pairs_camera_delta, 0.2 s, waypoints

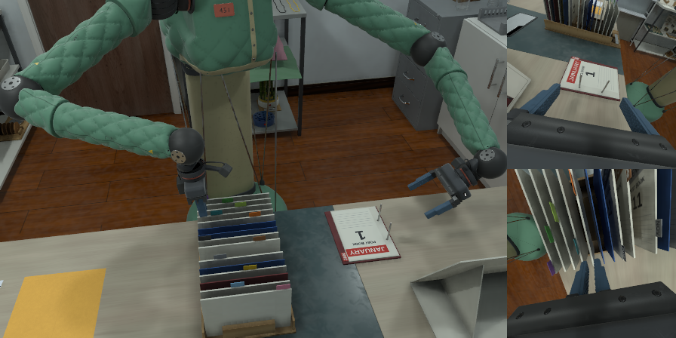R -134 107 1183, 12 77 63, 13 61 -78, 11. L 483 89 1295, -82 51 27, -12 -61 78, 110. Base. Camera 1012, -3 -79 -62

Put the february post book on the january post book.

R: position x=+5 y=+32 z=+26 rotation rx=-0.2 ry=+0.4 rz=+0.3 | L: position x=+0 y=+0 z=+0 | base forward=-1 left=+0 turn_left=+0.0
